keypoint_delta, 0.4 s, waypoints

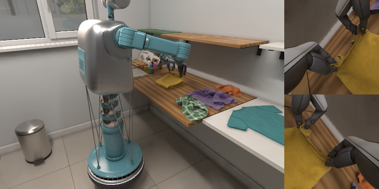R 312 461 1382, 6 100 7, 68 -9 73, 0, tips 15 38 126, 22 52 126, 4 51 127. L 243 461 1501, 8 100 2, -97 9 -22, 0, tips 13 -39 125, 22 -49 125, 3 -50 125. Base. Camera 1328, -1 41 91, 100 2 0

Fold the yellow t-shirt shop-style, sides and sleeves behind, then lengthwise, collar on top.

R528525521478498476478503476t506544476i497474485m501483490 L532524514468498493469503493t508459478i495527486m503513493 B500500500
